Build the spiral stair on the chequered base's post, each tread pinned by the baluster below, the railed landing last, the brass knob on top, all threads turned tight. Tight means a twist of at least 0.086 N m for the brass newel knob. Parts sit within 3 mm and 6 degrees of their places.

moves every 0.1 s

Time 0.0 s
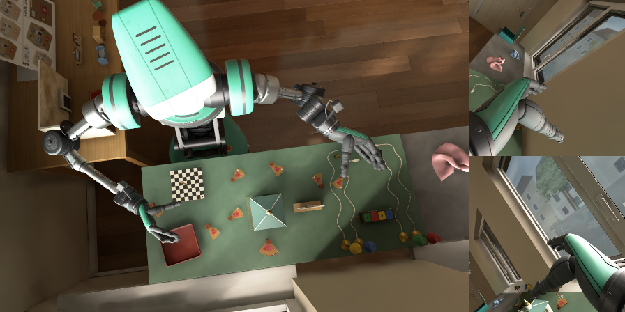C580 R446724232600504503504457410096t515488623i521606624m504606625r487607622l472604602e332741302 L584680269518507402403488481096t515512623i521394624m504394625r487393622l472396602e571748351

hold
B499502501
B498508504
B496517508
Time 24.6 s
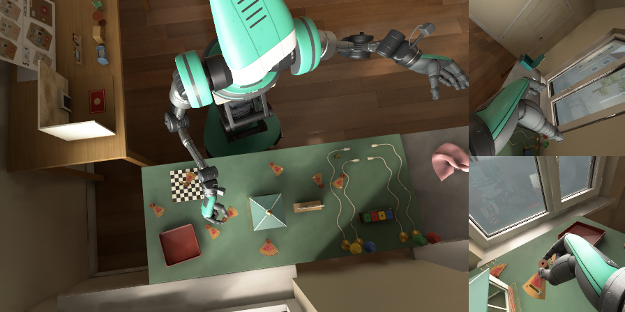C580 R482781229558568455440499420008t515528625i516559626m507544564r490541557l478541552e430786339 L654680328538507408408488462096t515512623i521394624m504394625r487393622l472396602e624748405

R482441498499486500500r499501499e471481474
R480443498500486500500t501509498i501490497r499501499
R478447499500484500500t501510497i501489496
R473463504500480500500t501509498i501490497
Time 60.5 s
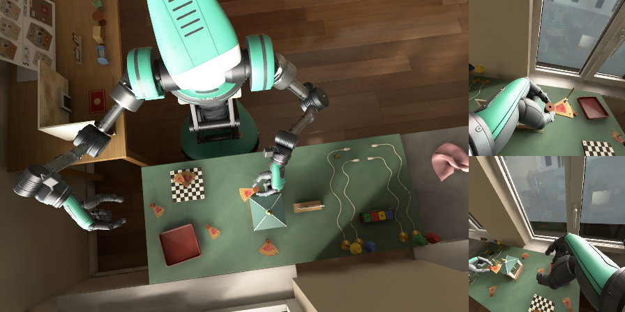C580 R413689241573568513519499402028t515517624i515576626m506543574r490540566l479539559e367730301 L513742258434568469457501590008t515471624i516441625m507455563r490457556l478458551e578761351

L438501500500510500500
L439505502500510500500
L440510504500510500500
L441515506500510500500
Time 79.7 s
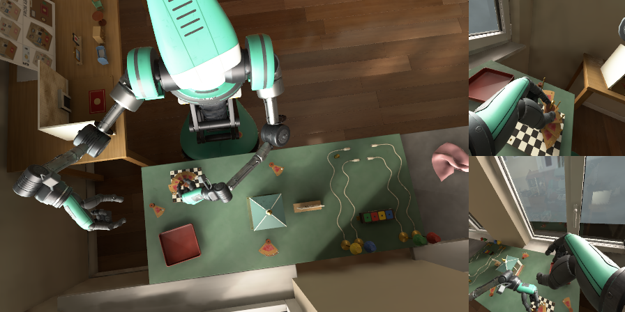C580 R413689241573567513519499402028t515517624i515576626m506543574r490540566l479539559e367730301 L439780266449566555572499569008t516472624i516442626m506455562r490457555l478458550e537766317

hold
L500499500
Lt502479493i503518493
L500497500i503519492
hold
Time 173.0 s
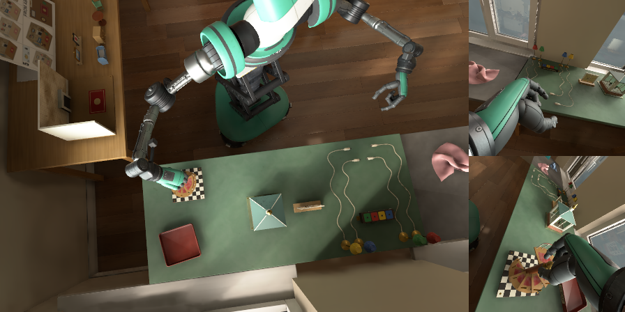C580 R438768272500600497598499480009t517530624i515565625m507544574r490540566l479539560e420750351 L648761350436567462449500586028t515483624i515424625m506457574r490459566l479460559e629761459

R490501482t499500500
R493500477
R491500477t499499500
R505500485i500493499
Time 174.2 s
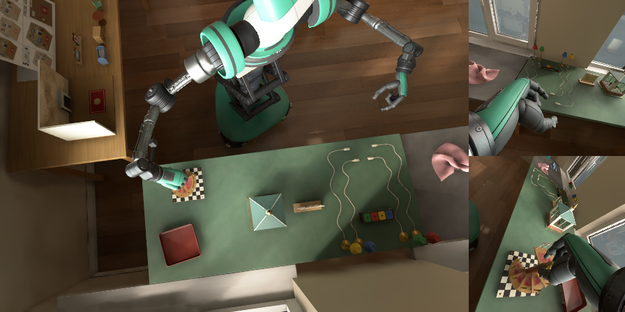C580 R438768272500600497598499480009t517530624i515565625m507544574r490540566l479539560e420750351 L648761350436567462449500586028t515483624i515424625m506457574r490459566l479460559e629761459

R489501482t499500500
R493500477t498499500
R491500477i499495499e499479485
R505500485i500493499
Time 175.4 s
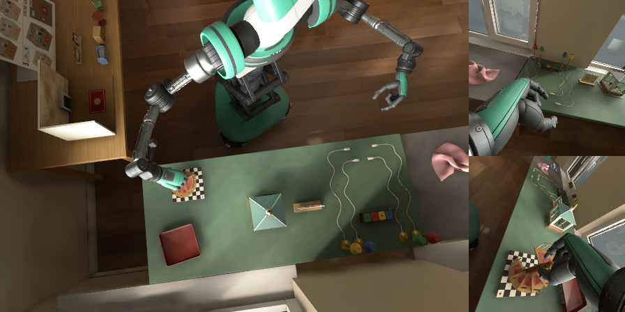C580 R439768272500600497598499480010t517529624i515565625m507544574r490540566l479539560e420750351 L648761350436567462449500586028t515483624i515424625m506457574r490459566l479460559e629761459

R490501482t499500500
R493500477t498499500
R490500478i499495499
R498500485i500493499
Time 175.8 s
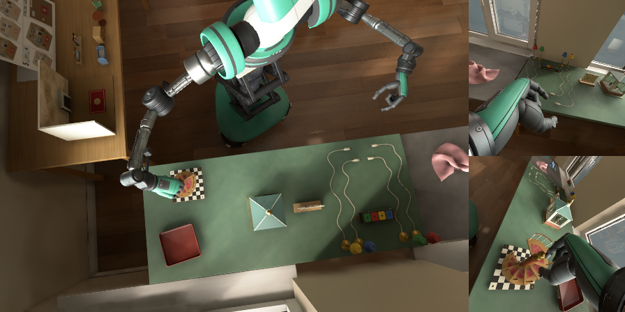C580 R435768263500600498598499480011t515529624i515566625m507544574r490540566l479539560e420744345 L648761350436567462449500586028t515483624i515424625m506457574r490459566l479460559e629761459

R510500494
R512499499i500499500
Ri500501500
hold
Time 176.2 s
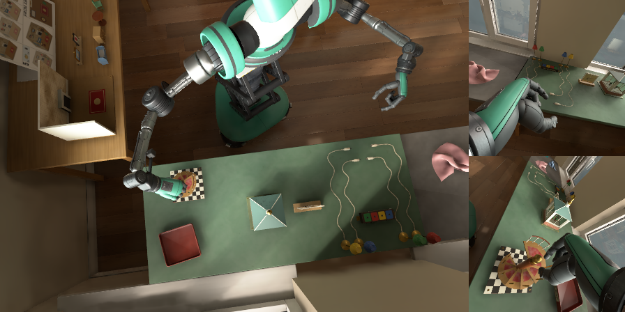C580 R438768263500600497598500480010t515529624i515564625m507544574r490540566l479539560e420743344 L648761350436567462449500586028t515483624i515424625m506457574r490459566l479460559e629761459

hold
R506501500
R512500501e499500502
R510500509e498505508
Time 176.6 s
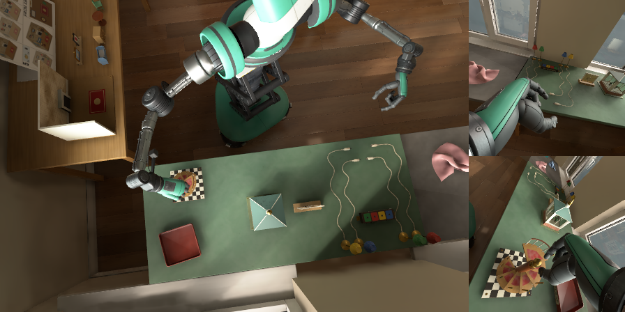C580 R440768263500600498598499480010t515529624i515565625m507544574r490540566l479539560e420743344 L648761350436567462449500586028t515483624i515424625m506457574r490459566l479460559e629761459

R505500518
R505500523
R507500523t507502500
R495499516t509507500
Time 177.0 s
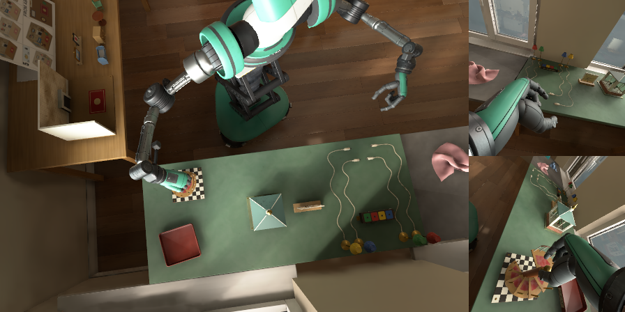C580 R443768271500600497598499480013t514526625i515565625m507544574r490540566l479539560e420749350 L647761350436567462449500586028t515483624i515424625m506457574r490459566l479460559e629761459

R480499506t505508499
R480500493t500502500
R489501482
R493500477t498499500
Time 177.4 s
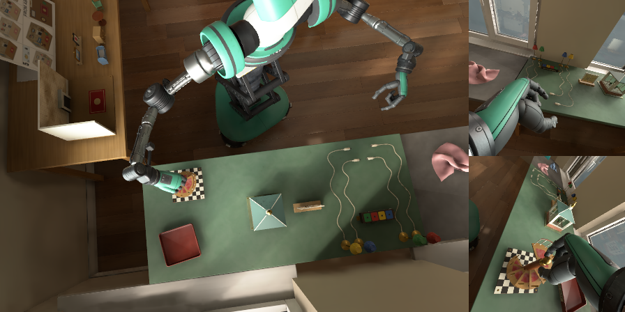C580 R437768268500600498598499480013t516529624i515571626m507544574r490540566l479539560e420747349 L648761351436567462449500586028t515483624i515424625m506457574r490459566l479460559e629761459

R491501477t499499500
R505501485i500493499
R521500495
R521499508i500499500
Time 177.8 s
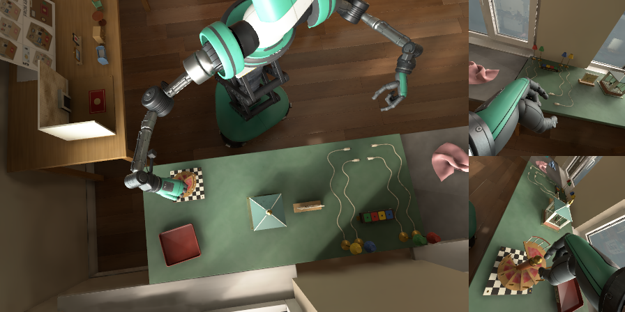C580 R439768262500600498598499480010t515529624i515564625m507544574r490540566l479539560e420743344 L647761350436567462449500586028t515483624i515424625m506457574r490459566l479460559e629761459

R511499518i500501500
R507499522i500501500
R507499522
R494499516t506508499
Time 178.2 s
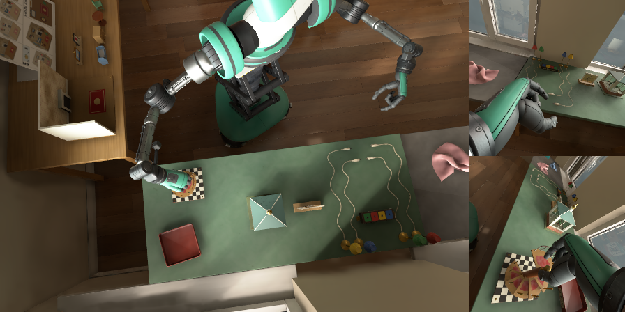C580 R443768271500600497598499480013t514526625i515565625m507544574r490540566l479539560e420749350 L647761350436567462449500586028t515483624i515424625m506457574r490459566l479460559e629761459

R479499506t504508499
R480500493t501502500
R490501482t499499500
R493500477e499480484
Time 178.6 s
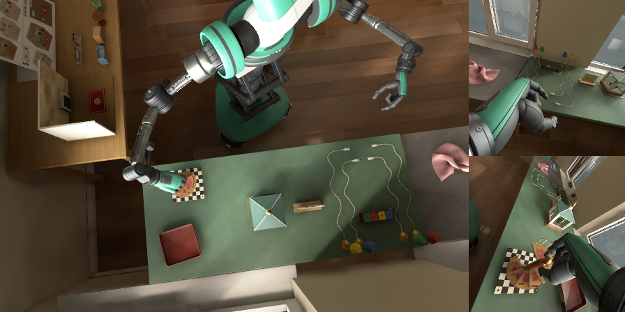C580 R437768269501600498598499480012t516530624i516570626m507544574r490540566l479539560e420748349 L648761351436567462449500586028t515483624i515424625m506457574r490459566l479460559e629761459

R491501477i499495499e499479484
R505501485i500493499
R521500494
R521499508i500499500
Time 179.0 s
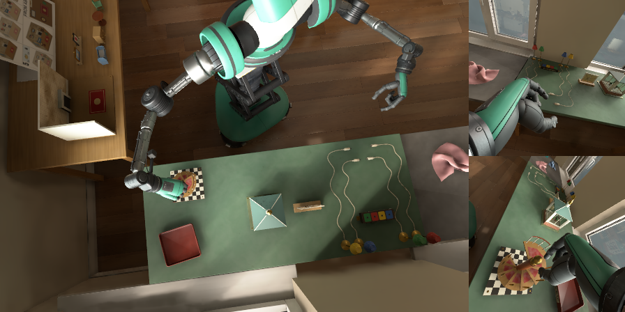C580 R439769262500600498598499480010t515528624i515564625m507544574r490540566l479539560e420743344 L647761350436567462449500586028t515483624i515424625m506457574r490459566l479460559e629761459

R511499518i500501500
R507499522
R507500522t506504500
R494499516t507508499
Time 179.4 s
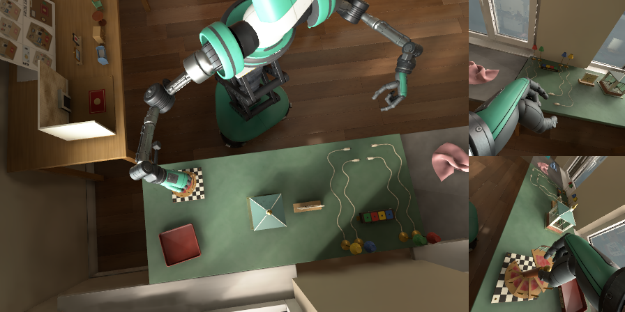C580 R443768271500600497598499480014t514526625i515565625m507544574r490540566l479539560e420749350 L647761350436567462449500586028t515483624i515424625m506457574r490459566l479460559e629761459

R480499507t505509499
R480500493t501502500
R490501482t499499500
R493500477
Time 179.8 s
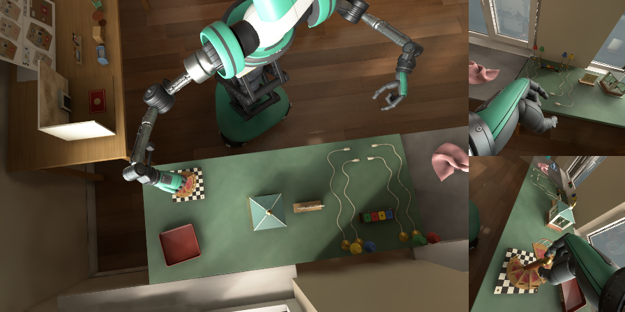C580 R437768268500600498598499480013t516529624i515570626m507544574r490540566l479539560e420747349 L648761351436567462449500586028t515483624i515424625m506457574r490459566l479460559e629761459

R491501477i499495499
R505501485i500493499
R521500495e500497498
R521499508i500499500
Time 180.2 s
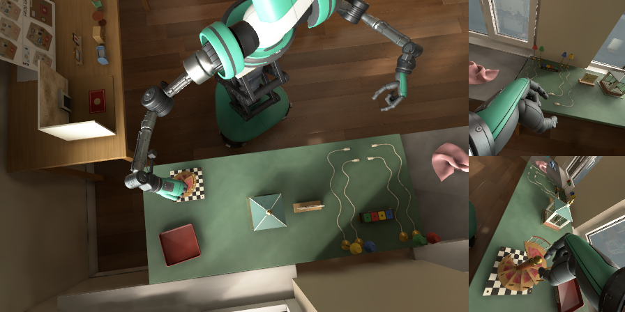C580 R439769262500600498598499480010t516528624i515564625m507544574r490540566l479539560e420743344 L647761350436567462449500586028t515483624i515424625m506457574r490459566l479460559e629761459

R510499518i500501500
R506500522
R508500522
R501499517t509507500
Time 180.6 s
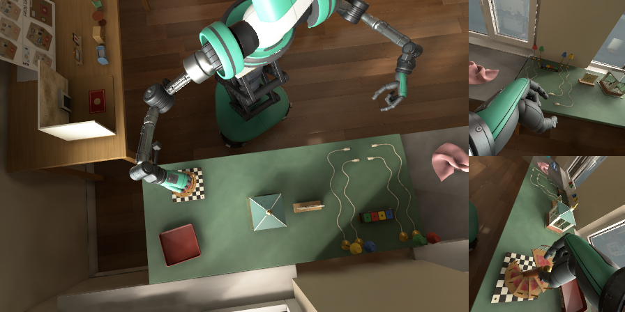C580 R443769271500600497598500480014t514525625i515565625m507544574r490540566l479539560e420749350 L647761350436567462449500586028t515483624i515424625m506457574r490459566l479460559e629761459

R492498507t506509499
R489500496t502503500
R492500490t499500500
R496500488
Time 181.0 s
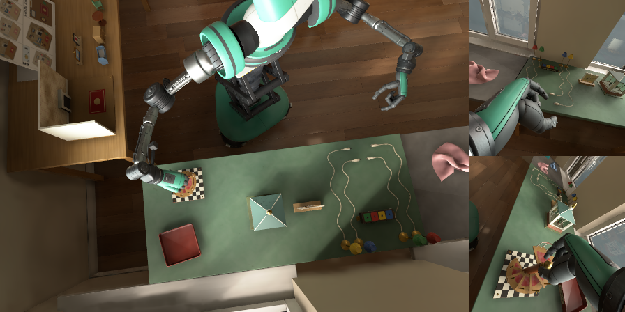C580 R439768269500600498598499480010t516529624i515565625m507544574r490540566l479539560e420748350 L648761350436567462449500586028t515483624i515424625m506457574r490459566l479460559e629761459

R498499491
R499500495
hold
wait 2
R500499500t499504500i500496500
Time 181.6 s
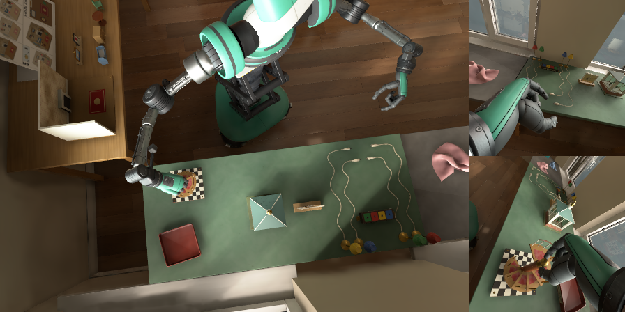C580 R439769267500600497598499480010t516529624i515565625m507544574r490540566l479539560e420746348 L648761350436567462449500586028t515483624i515424625m506457574r490459566l479460559e629761459

hold
Rt499504500i500496500
Rt501506498i501494498r500500499
Rt502519493i503482493m500500497r500500497l500500498
Rt504531486i506471486l501500497
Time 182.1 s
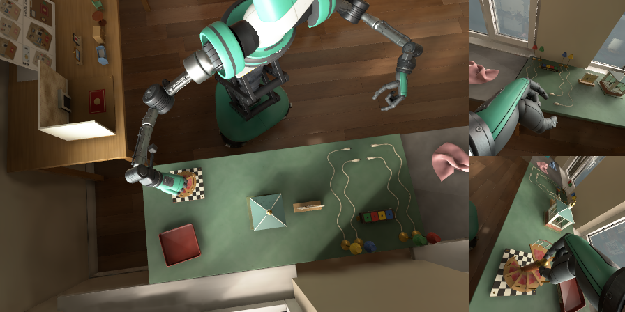C580 R439768267500600497598499480006t515532624i515562625m507544574r490540565l479539559e420746348 L648761350436567462449500586028t515483624i515424625m506457574r490459566l479460559e629761459

Rt504533485i506469485m500500497r500500497
Rm500500497r500500497l501501497
Rm500500497r500500497
Ri506469484m500500497r500500497l500500498
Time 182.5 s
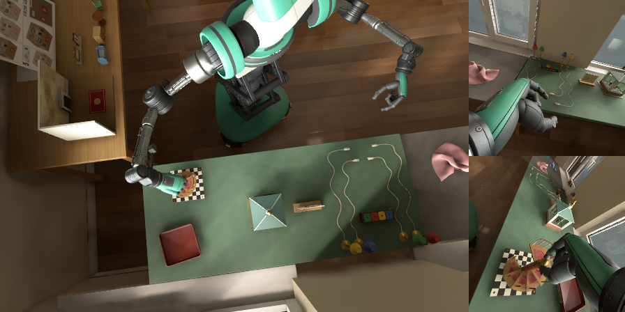C580 R439769267500600497598499480004t515533624i516561625m507544570r490540561l479540555e420746348 L648761350436567462449500586028t515483624i515424625m506457574r490459566l479460559e629761459

Rm500500497r500500497l500500498
hold
Rm500500497r500501497l500501498
hold
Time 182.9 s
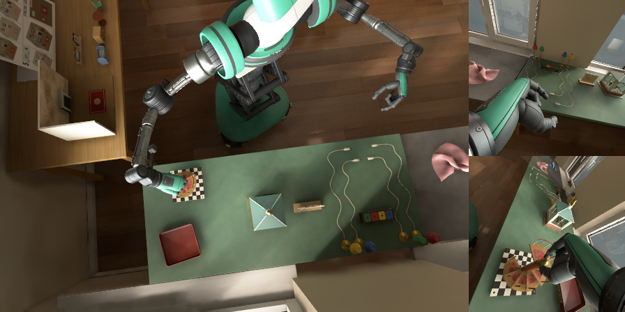C580 R439769267500600497598499480005t515533624i516561625m507544566r491541558l479541553e420746348 L648761350436567462449500586028t515483624i515424625m506457574r490459566l479460559e629761459

Rm500500497l500501498
Rm500501498r499501499
hold
R501498501500503500500
R501498501500508500500i506469485m500500499r500502499
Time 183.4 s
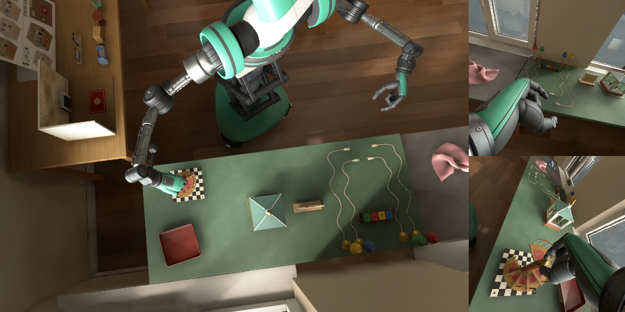C580 R439769267500600498597499477005t515533624i516561625m507545563r490542556l478541551e420747348 L648761350436567462449500586028t515483624i515424625m506457574r490459566l479460559e629761459

R500498501500514500500
R500498501500520500500
R500498501500523500500
R500498500500524500500
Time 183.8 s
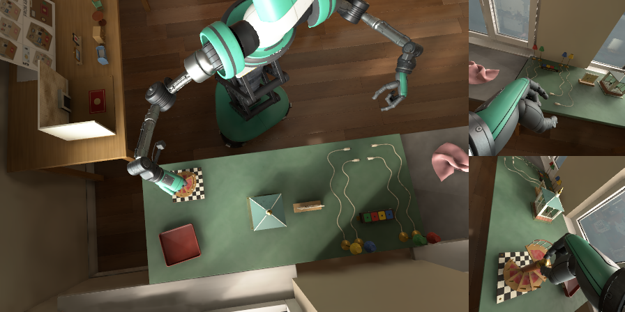C580 R439769267500600498587499451005t512533624i516561625m507545563r490543556l478541551e420752353 L648761350436567462449500586028t515483624i515424625m506457574r490459566l479460559e629761459

R500498500500524500500e499510515
R500498500500524500500t508532485l500501500
R500498500500523500500
R500498500500523500500
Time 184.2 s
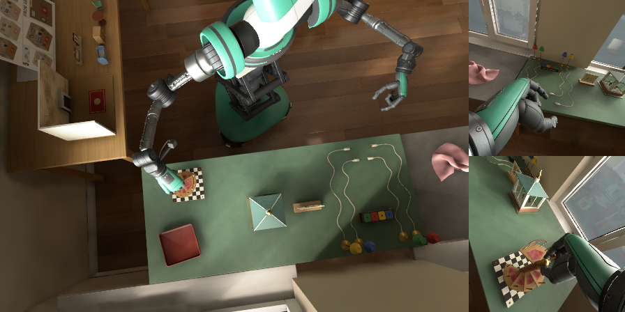C580 R439769267499600499569500428005t512533624i516561625m507545563r490543556l478542551e420756358 L648761350436567462449500586028t515483624i515424625m506457574r490459566l479460559e629761459

R500498500500524501500
R500498500500524501500
R500498500499520500500t510533485
R500498500499514500500
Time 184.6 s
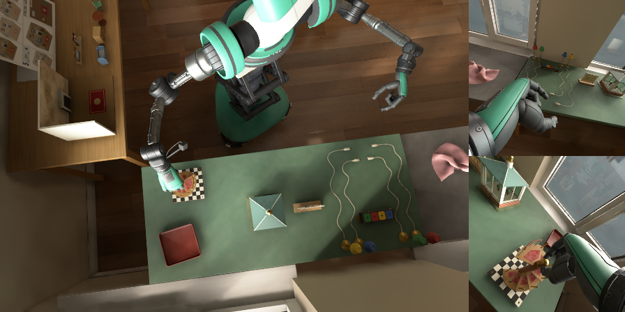C580 R439769267499600499541500409005t512533624i516561625m507545563r490543556l478542551e421759362 L648761350436567462449500586028t515483624i515424625m506457574r490459566l479460559e629761459

R500498500500510500500
R500498500500508500500
R500498500500508500500
R500498500500508501500
